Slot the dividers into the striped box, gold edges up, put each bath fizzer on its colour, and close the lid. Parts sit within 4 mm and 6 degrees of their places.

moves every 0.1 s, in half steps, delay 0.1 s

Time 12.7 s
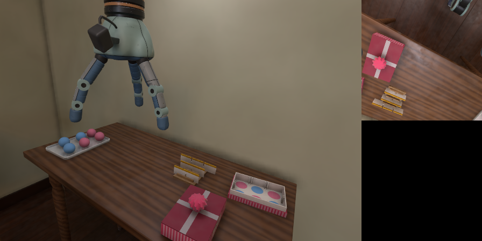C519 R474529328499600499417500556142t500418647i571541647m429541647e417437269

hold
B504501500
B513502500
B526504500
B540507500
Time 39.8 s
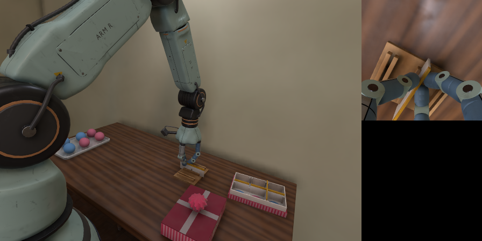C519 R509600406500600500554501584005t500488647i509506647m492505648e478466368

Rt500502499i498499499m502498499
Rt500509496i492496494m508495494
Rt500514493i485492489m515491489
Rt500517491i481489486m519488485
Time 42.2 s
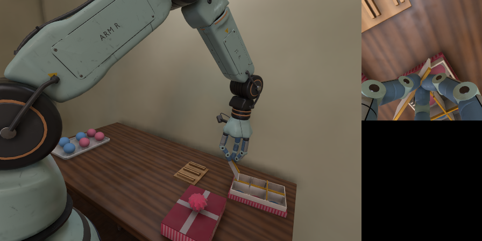C519 R550585391498600500600502499000t500490646i506504646m495504646e492468356

R555506481499536498500
R555512481500538500500
R545520484502534499500
R528528489501528497500
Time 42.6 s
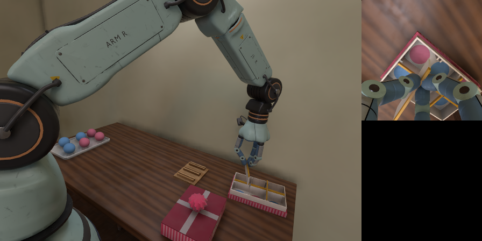C519 R562587387498600500596501471000t500490646i506504646m495504646e499474355

R513526495499518498500
hold
hold
hold
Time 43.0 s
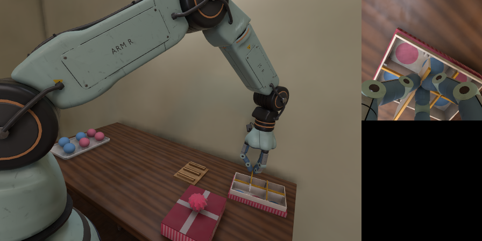C519 R566592385499600500591501458000t500490646i506504646m495504646e502478355

hold
R502504499501502508500
R502508499502502512500
R502510499503500507500
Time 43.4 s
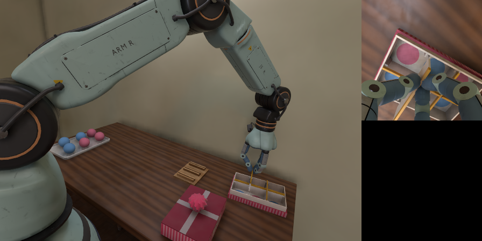C519 R566592385495600501590505457000t500490646i506504646m495504646e504480355

R500508500501500504500
R500508500
R500512500
R500518500
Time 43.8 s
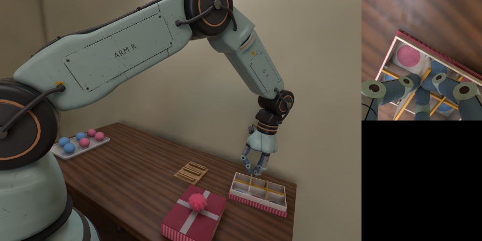C519 R566594385493600501590507457000t500490646i506504646m495504646e505481355

R500522500
R500522500
R500522500
R500522500
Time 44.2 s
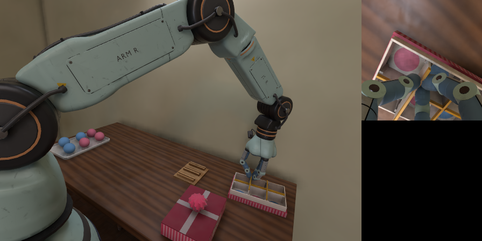C519 R566599385493600501590507457000t500490646i506504646m495504646e507484355

R500522500
R500512500
R500504500
hold
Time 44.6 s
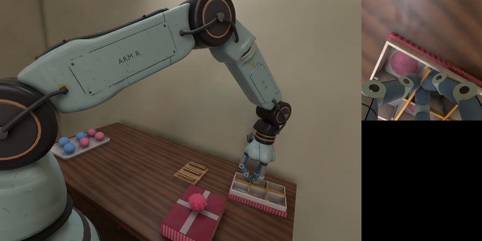C519 R566602385493600501590507457000t500490646i506504646m495504646e507486356

hold
Rt500507496i491495494m509494494
Rt500499500i499500500m501500500
Rt500498500i502501500m498501500
Rt500496500i504502500m497502500
Rm497502500
Rt500497500m497501500
Rt500501500
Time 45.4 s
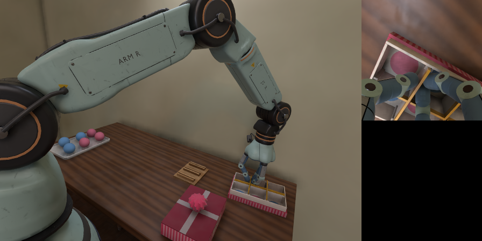C519 R566602385493600501590507457007t500486646i509506646m493506646e507486356

Rt500501500i502501500m496501500
R502500499t500501500
Rt500499500i502501500m497501500
R502500499
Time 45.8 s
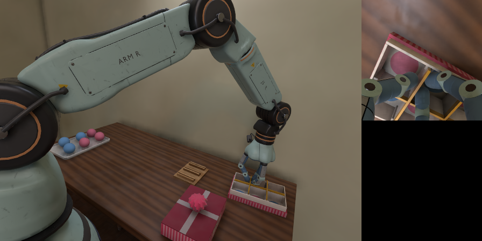C519 R566602385493600501590507457011t500486646i512507646m489507646e507486356

hold
Rm498501500
hold
Rm498501501
R500490500
R500470500
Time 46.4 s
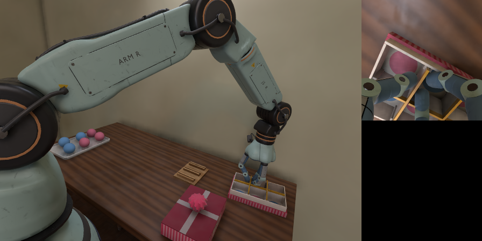C519 R566602385493600501590507457013t500485646i512508646m487508646e508486356

R487452505500498500500
R463444516500494500500m500499500
R438456528500492500500
R416476539500490500500
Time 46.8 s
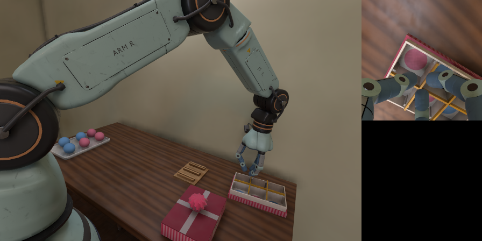C519 R561592388493600501591507460014t500485646i512508646m486508647e503479355

R406494545500488500500
R400500547500486500500
R399502548500488500500
R400500547500488500500
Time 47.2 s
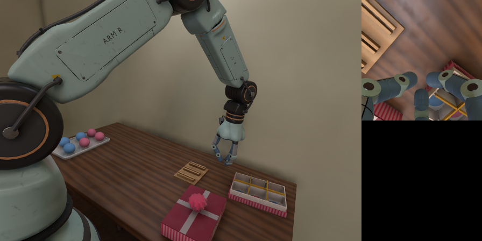C519 R540590398494600501595506468013t500485646i512508646m487507647e492470359

R402500547500488500500
R402500545500488500500
R400500545500488500500
R400500547502488499500
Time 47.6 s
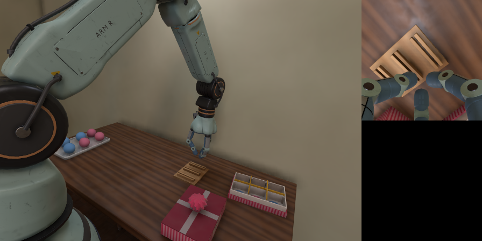C519 R518590408495600500597505477013t500485646i512508646m487507647e481465364

R400500547502488499500
R402500547501488502500
R400500547501488502500
R402500545500488500500
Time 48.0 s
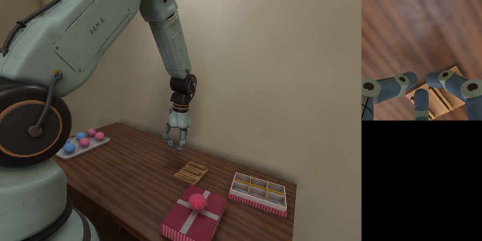C519 R496590418496600500599504486013t500485646i512507646m487507647e471462368

R402500545500488500500
R402500547502488499500
R400500547502488499500
R400500547501486502500
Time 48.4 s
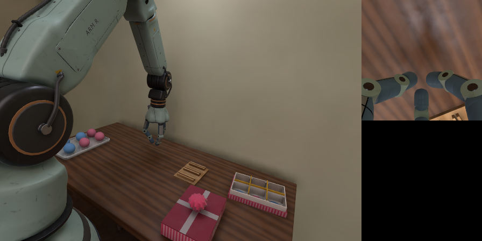C519 R475590428497600500600503496013t500485646i512507646m487507647e461461373

R402500547501488502500
R402500545500488500500
R402500547502488499500
R400500547502488499500
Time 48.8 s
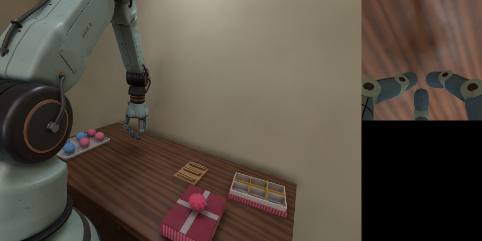C519 R453590438498600499600502505013t500485646i512507646m487507647e451463378

R402500545500488500500
R400500545501488502500
R400500545501488502500
R402500545502488499500
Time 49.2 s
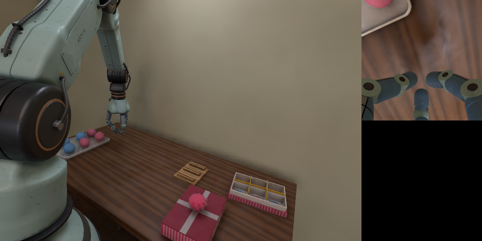C519 R431590449498600499599502515013t500485646i512507646m487507647e440468384

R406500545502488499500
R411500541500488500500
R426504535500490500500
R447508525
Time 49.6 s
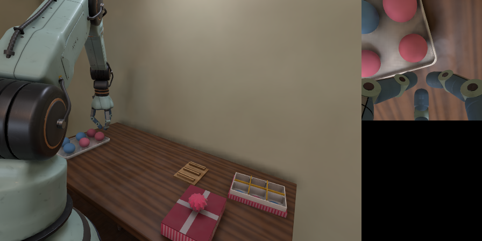C519 R411590458500600499597501524013t500485646i512507646m487507647e429475390

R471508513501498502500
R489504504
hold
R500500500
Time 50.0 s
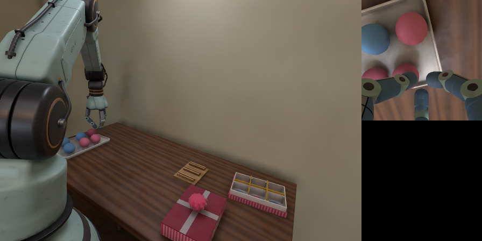C519 R405592461499600499597501525013t500485646i512507646m487507647e425479392

hold
hold
R496500484500510500500t500490501i509505501m492505500
R492500469500520500500t500485501i513507501m487508500
R491504465500522500500t500486500
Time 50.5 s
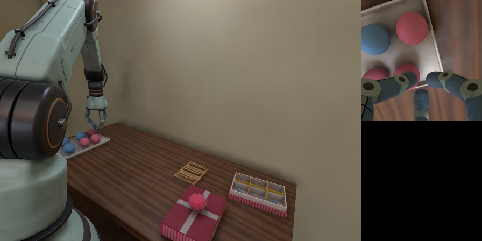C519 R405592460499600500598501522016t500484646i514508646m486508647e425478391

R493510471500520500500i508504500
R496508484500512500500m497502500
hold
hold
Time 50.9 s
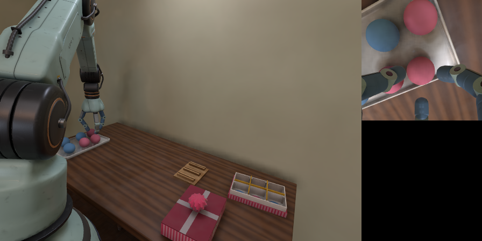C519 R403593454499600500600501509043t500470646i525514647m474515647e425475389

R500500500
R499502498
R501510497
R502522495
R502530495
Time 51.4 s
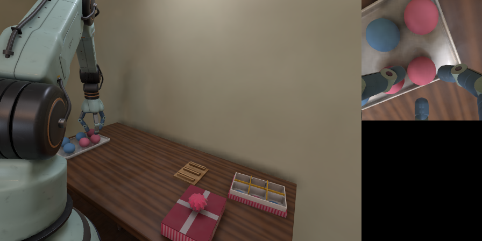C519 R403594453499600500600501509044t500470646i526515647m474515647e425475389

R501534497
R502532499
R500524500
R500512500
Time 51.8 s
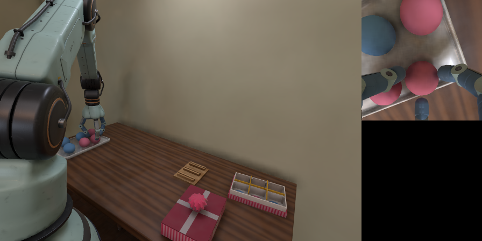C519 R404601452499600500600501509044t500470646i526515647m474515647e424479392

hold
hold
hold
Rt500504500i495498500m505497500
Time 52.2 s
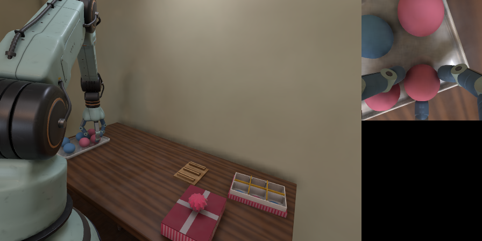C519 R404602452499600500600501509044t500470646i526515647m474515647e424479392

hold
Rt500504500i495497500m505497500
Rt500502499i496498498m504498498
Rt500505498i492495496m509495496
Rt500509497i487493494m513493494
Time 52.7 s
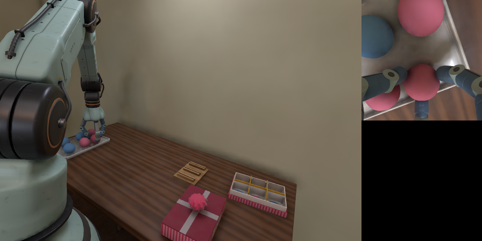C519 R404602452499600500600501509040t500472647i524514647m476514647e424479392

R500492500t500510496
R500474500
R504450499t500508497
R510430494
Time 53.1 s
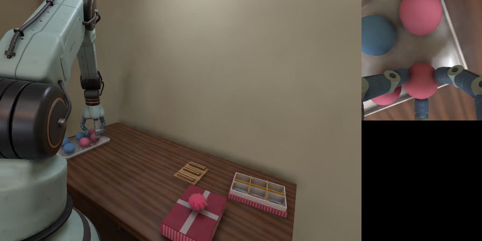C519 R404599453499600500600501509035t500475645i522512646m478513646e424478391

R533432485499498498500
R568458471499496498500
R594482461500496500500
R602494458498496501500
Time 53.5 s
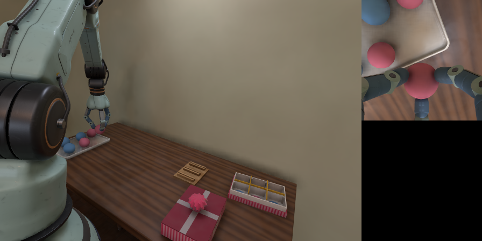C519 R414587448499600500599500510035t500474645i522512646m478513646e429468385

R600498459498496501500
R600500459499496498500
R602500458499496498500
R600500459499496498500
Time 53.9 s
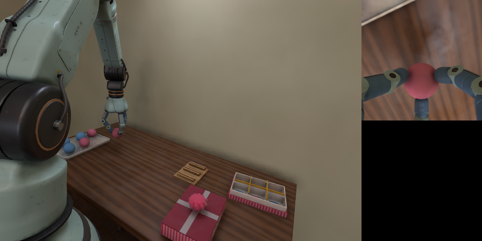C519 R437587439499600500599501514035t500474645i522512646m478513646e441462378

R602500458499496498500
R602500458500496500500
R601500456500496500500
R600500459499496498500
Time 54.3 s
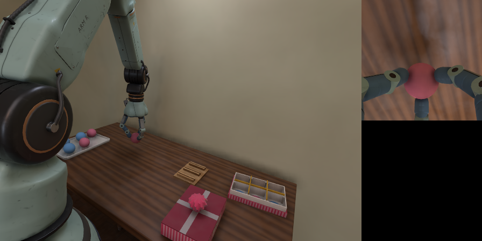C519 R459587429498600500599502516035t500474645i522512646m478513646e451458373

R600500459499496498500
R599500457499496498500
R599500457499496498500
R602500458499496498500
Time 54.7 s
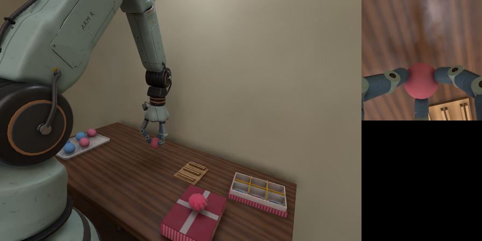C519 R481587420499600500598501520035t500474645i522512646m478513646e460457368

R600500459499496498500
R599500457499496498500
R602498458499496498500
R602498458499496498500
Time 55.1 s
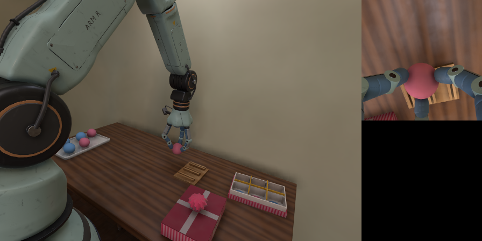C519 R503587411499600500597501523035t500474645i522512646m478513646e469458364

R599500457497496499500
R597500458499494498500
R600500459
R600500459500496500500
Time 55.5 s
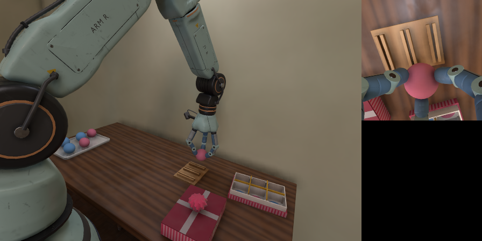C519 R525587401499600500596501526035t500474645i522512646m478513646e479461361

R602500458
R600500459499496498500
R599500457499496498500
R599498457499496498500
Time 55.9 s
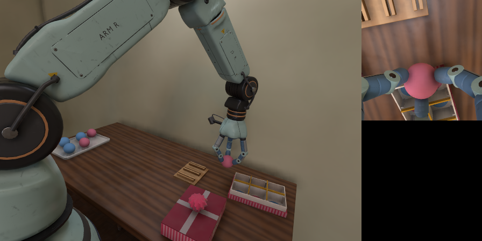C519 R547587392498600500596502529035t500474645i522512646m478513646e490467357

R602498458499496498500
R600500459499496498500
R595502459499496498500
R592506460500496500500
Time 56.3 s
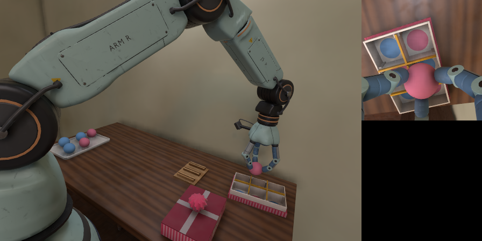C519 R570587383498600500595502532035t500474645i522512646m478513646e502476353

R574512469500496500500
R548520481
R522520491
R507510497
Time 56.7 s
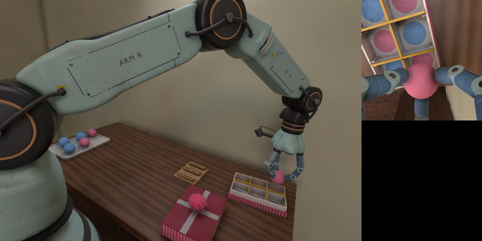C519 R583590377498600500594502534035t500474645i522512646m478513646e511487350

hold
R500498500499500498500i488496495
R500500500
hold
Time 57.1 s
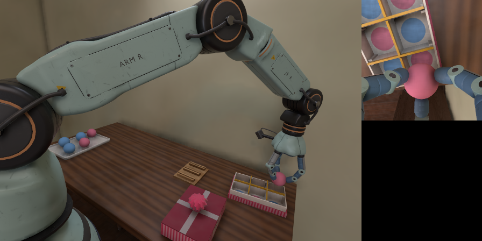C519 R584591377499600500594501534035t500475645i522513646m478512646e512488350

R500506500
R500518500
R499528503
R499534503
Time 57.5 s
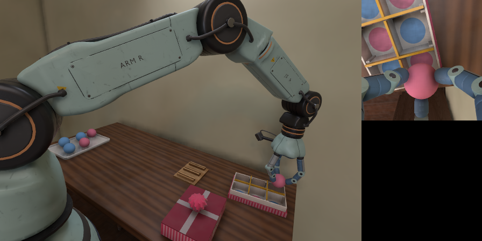C519 R584593377499600500594501534034t500475645i522513646m478512646e512489350

R501532502
R500526500i489495496m512494495
R500516500
R500506500
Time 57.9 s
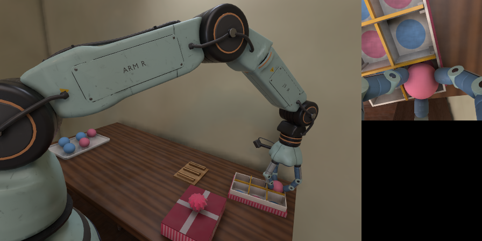C519 R584600377498600500594502534034t500474645i522513646m478512646e514493351

hold
hold
Rt500505498i492496497m509496497
Rt500502499i497499499m503499499
Rt500499500i501501500m499500500
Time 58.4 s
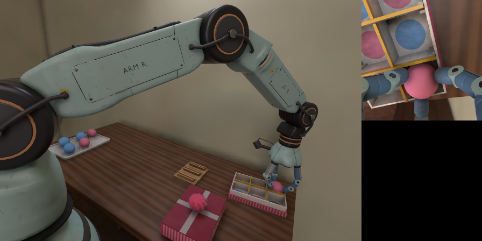C519 R584600377499600500594501534035t500474645i522513646m478512646e514493351

Rm499500500
hold
Ri501501500m499501500
Rt500499500i501501500m498501500
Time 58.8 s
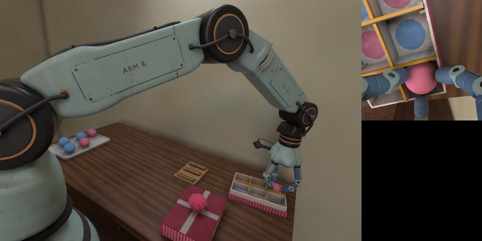C519 R584600377499600500594501534036t500474645i523514646m477513646e514493351

Rt500498501i502501500
Rm499501500
Ri501500501
hold
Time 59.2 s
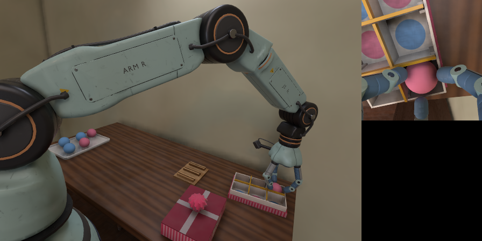C519 R584600377499600500594501534040t500472646i525515646m475514646e514493351

R498496501t500504500i497498500m504498500
R496490501i496497500
R497484503t500504500i495497500
R498484501t500504500i496498500m504498500
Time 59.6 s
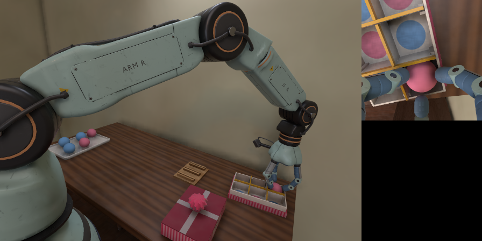C519 R583598377499600500594501534034t500476646i522513647m478512646e513492351

R498490501t500504500i496498500m504498500
Rt500501500i498499499m502499500
R500498500t500504499i493496498m506497498
R500498500500498500500t500501500i497498499m502499499
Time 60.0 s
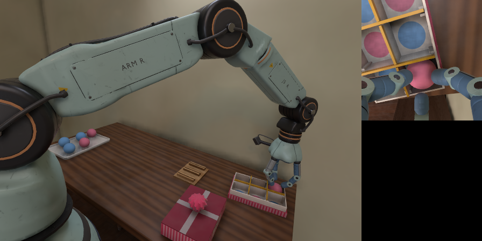C519 R583597377499600500594501534025t500479646i518510646m482510646e513491351

R500502500t500505498i494496497m506497497
R500506500t500501500i499500500m501499500
R500508500t500504498i496497498m505497498
R500510500t500499501i501501501m498501501
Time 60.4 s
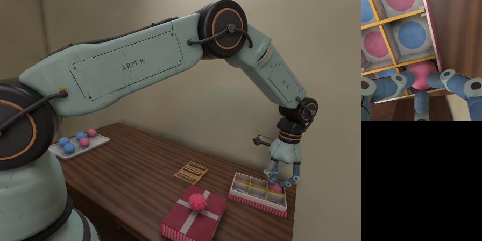C519 R583597377499600500594501535017t500482645i514508644m486508644e513491351

R500508500500510500500t500497501i504502502m497502502
R502504499500524500500
R502504499500532500500t500498501i505503502m496502502
R500504500500534500500i502501501m497502502
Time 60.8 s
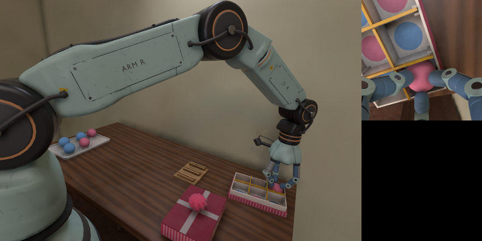C519 R583598377499600500597501524022t500480646i516509646m484509646e513492351

R499504498500536500500
R499502498501534502500
R500502500501534502500
R502502499502534499500
